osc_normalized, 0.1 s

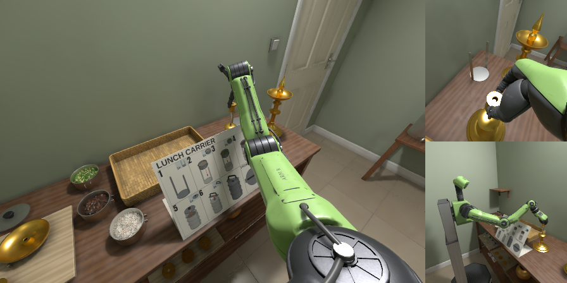R 662 -511 272, 37 15 -92, 14 -98 -11, 10, tips 16 30 124, 15 66 125, 7 45 63, -10 43 56. Base. Head -33 40. Camera 121 -47 641, 64 -42 -64, -55 -84 0

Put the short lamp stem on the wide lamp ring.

[-0.001, 0.001, -0.100, 0.001, -0.001, -0.015, 1.00, 0.000, 0.000, 0.000, 0.000, 0.000, 0.000, 0.000, 0.000, 0.000, 0.000, 0.000, 0.000, 0.000, 0.000, 0.000, 0.000, 0.000]
